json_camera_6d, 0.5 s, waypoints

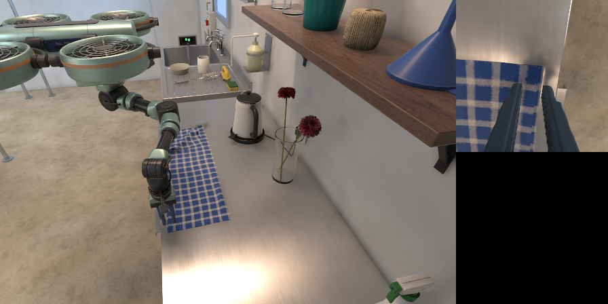R -206 239 921, 3 79 61, -98 16 -15, 23. Camera 784, -1 -79 -61
{"arm": {"position": [-0.206, 0.239, 0.921], "rotation": [0.217, 0.594, -0.774, -0.976, 0.159, -0.150], "gripper": 0.023}}

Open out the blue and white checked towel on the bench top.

{"arm": {"position": [-0.204, 0.256, 0.933], "rotation": [0.217, 0.591, -0.777, -0.976, 0.160, -0.150], "gripper": 0.023}}
